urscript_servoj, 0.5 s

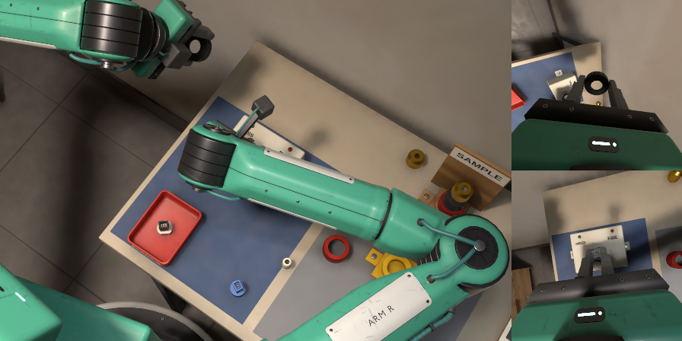R joints 83 40 -82 133 -123 104 101, 502 -149 97, 51 -13 -85, -25 -97 0, 14. L joints 92 23 -73 111 -112 88 144, 580 -24 225, 51 -27 -82, 70 -43 57, 45. Torso joints 514. Camera 76 -312 1152, 34 13 -93, 34 -94 0
servoj([1.4409, 0.6917, -1.4277, 2.3153, -2.1499, 1.8185, 1.7714]) # right
rq_move(222) # right
servoj([1.6090, 0.3991, -1.2767, 1.9324, -1.9573, 1.5283, 2.5206]) # left
rq_move(151) # left
set_torso([0.514])

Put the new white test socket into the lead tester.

servoj([1.4586, 0.6988, -1.4814, 2.3168, -2.1636, 1.7810, 1.7909]) # right
rq_move(254) # right
rq_move(179) # left
